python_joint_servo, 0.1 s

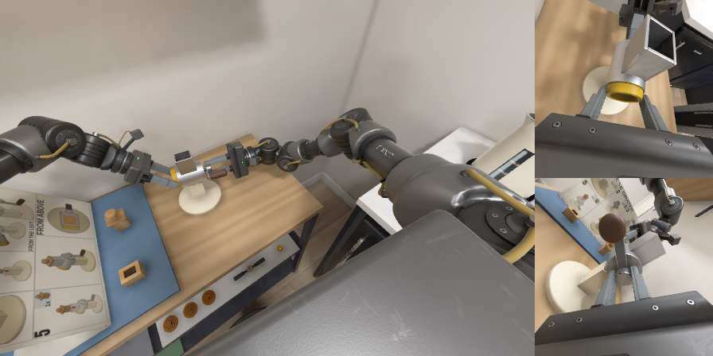R joints 71 29 -123 67 44 42 -161, 604 -65 132, 7 100 0, 34 -3 94, 25. L joints 85 18 -98 61 -54 41 58, 608 47 136, -21 -70 -68, -97 3 26, 58. Torso joints 738. Base. Camera 119 -34 628, 57 -28 -77, -45 -90 0
right.servo_j([1.243, 0.498, -2.141, 1.171, 0.767, 0.742, -2.806])
right.gripper.move(0.025)
left.servo_j([1.490, 0.318, -1.708, 1.066, -0.935, 0.721, 1.005])
left.gripper.move(0.058)
torso.move(0.738)
base.move(0.000, 0.000, 0.000)

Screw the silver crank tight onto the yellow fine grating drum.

right.servo_j([1.243, 0.498, -2.143, 1.175, 0.766, 0.735, -2.807])
right.gripper.move(0.000)
left.servo_j([1.491, 0.318, -1.709, 1.067, -0.936, 0.724, 1.003])
left.gripper.move(0.048)
